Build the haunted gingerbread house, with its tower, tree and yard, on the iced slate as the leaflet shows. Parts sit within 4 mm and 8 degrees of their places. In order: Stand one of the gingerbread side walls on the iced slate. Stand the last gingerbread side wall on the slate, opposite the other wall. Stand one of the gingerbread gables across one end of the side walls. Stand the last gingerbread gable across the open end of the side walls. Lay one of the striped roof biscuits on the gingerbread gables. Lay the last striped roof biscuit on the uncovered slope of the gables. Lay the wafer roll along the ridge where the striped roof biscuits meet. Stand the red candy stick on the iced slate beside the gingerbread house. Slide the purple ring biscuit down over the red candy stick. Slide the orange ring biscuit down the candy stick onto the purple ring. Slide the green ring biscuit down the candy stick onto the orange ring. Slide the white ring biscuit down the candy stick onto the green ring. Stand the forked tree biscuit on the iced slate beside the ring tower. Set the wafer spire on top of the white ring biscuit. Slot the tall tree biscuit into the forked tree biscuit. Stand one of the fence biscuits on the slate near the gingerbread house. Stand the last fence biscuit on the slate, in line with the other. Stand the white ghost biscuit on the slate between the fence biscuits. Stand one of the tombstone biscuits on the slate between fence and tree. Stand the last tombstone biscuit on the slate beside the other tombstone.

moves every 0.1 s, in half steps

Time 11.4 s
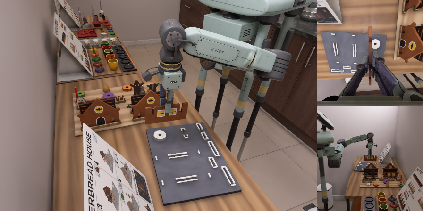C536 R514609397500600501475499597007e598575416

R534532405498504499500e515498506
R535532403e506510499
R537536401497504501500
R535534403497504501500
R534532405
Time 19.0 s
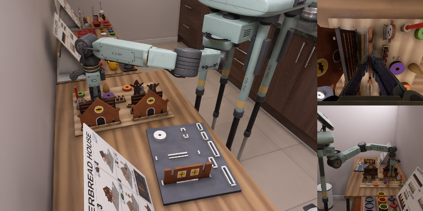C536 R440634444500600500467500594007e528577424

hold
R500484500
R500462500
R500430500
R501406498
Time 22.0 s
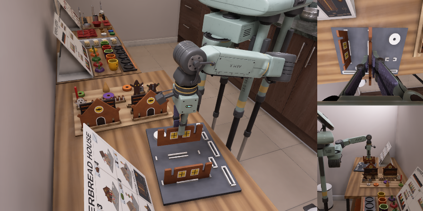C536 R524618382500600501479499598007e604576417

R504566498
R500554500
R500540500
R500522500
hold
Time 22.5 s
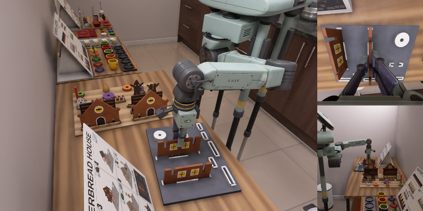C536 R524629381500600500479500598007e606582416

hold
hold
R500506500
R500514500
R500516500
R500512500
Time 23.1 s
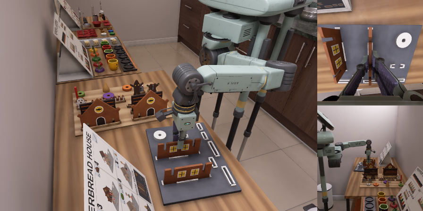C536 R524631381500600500479500598007e607584416

R500510500
R500508500
hold
R500500500500500500511
hold
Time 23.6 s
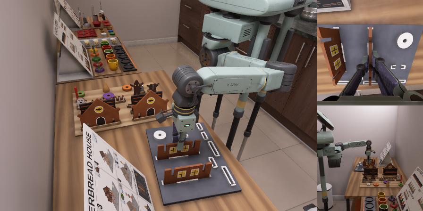C536 R524633381500600500479500598009e607584416

hold
hold
hold
hold
R501484503
R499464504
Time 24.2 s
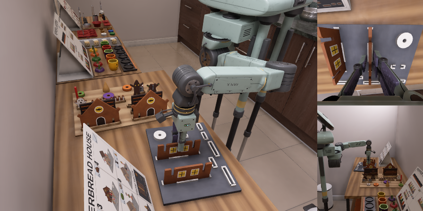C536 R524632381500600500479499598018e607584416

R495438511
R487418523
R479414544
R471426563500498500500
R465448575501494498500
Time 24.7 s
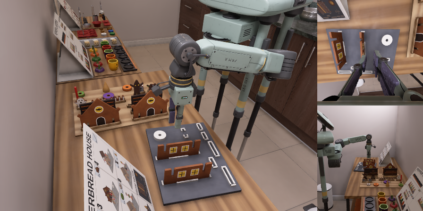C536 R520612391499600500478500598018e604573418

R460464586503492499503
R456476591502492501500
R457480594500492500500
R457484594500494500500
R456484596502494501500
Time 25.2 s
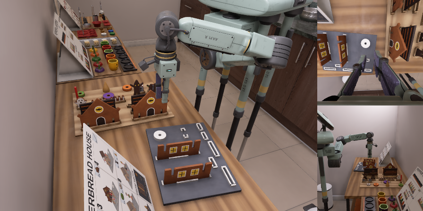C536 R510605413500600500472500596021e597564420

R456486596503494499500e453488494
R456488591503494499500e446500487
R466496571502496501500e457500492
R478508550500496500500e471496497
R489522526
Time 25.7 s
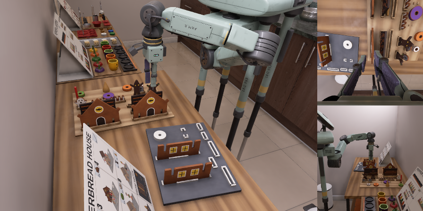C536 R499603436500600500467500594021e585562419

R494528508
R499520502
hold
hold
hold
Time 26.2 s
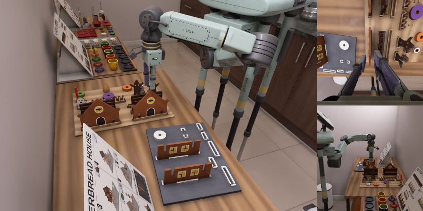C536 R498607438500600500467500594021e585563418

R499514497
R499530497
R498544499
R500550500
R500540500
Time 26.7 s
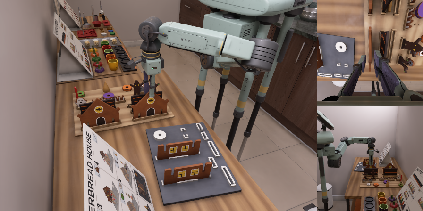C536 R498617437500600500467500594021e585566416

R501526498
hold
R500502500
R500500500500500500487
hold
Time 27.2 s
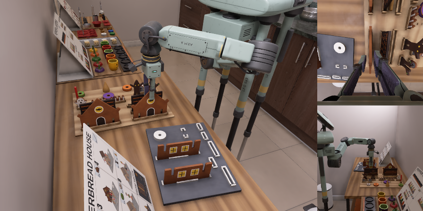C536 R498619437500600500467500594020e585568416

hold
hold
hold
hold
R500482500
R501462498
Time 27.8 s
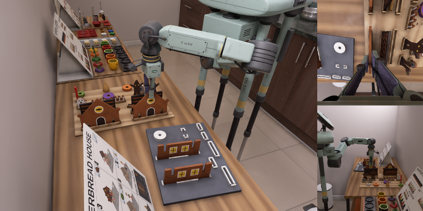C536 R498618437500600500467500594007e585567416

R504436488
R505422475500498500500
R507440468500488500500
R507468466500476500500
R508482460500468500500
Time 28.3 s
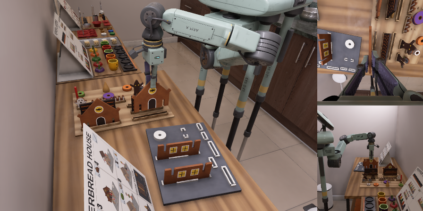C536 R500603431500600500459500591007e587561419

R512486450500464500500e512504501
R513490443500462500500e508522491
R514492437500462500500e509514494
R515490435498460499500e511500502
R515490435498462499500e510492507
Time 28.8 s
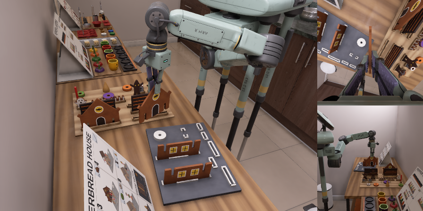C536 R503600415500600501429499571007e590563419

R515490435498462499500
R515490433500462500500
R515490435499462502500
R515490435497462501500
R515490435498462499500
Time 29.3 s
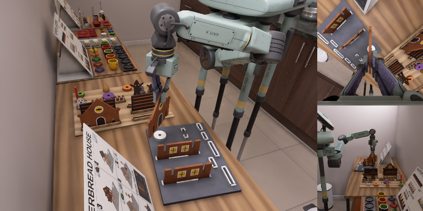C536 R508597397500600501409499541007e591561420

R514490434498462499500
R515490435500462500500
R514490437500462500500
R517490434498460499500
R515490435498462499500
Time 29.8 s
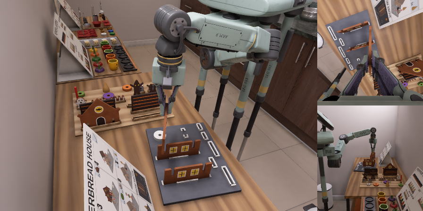C536 R512594379500600501400500505007e587560420

R513492443497466501500
R511494449497470501500
R508502464498478499500
R505510475500484500500
R503524485
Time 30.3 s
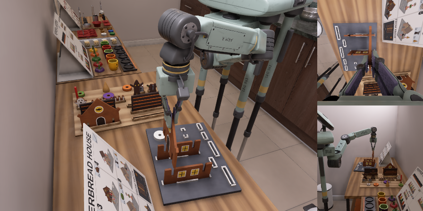C536 R514594367500600501402500480007e583560419

R502530494
R500522500
hold
R500500500
hold
hold
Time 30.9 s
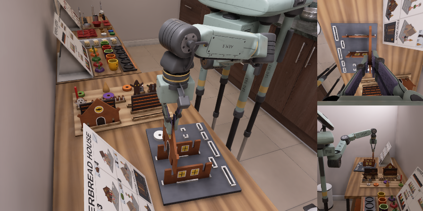C536 R515599366500600501402500479007e584562418

R502508501
R502516501498500499500
R502524501
R499528502
R500534500
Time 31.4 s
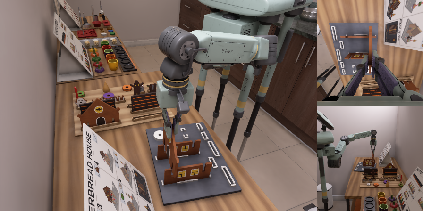C536 R515604367500600500402500479007e586564418

R500538500
R500536500
R500534500
R500536500
R502540501
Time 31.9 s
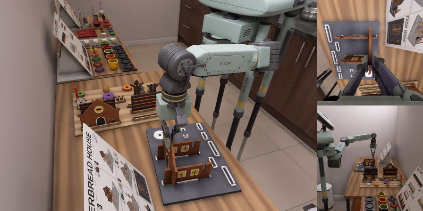C536 R515614367500600500402500479007e589568416

R500530500
R500516500
hold
R500500500500500500511
hold
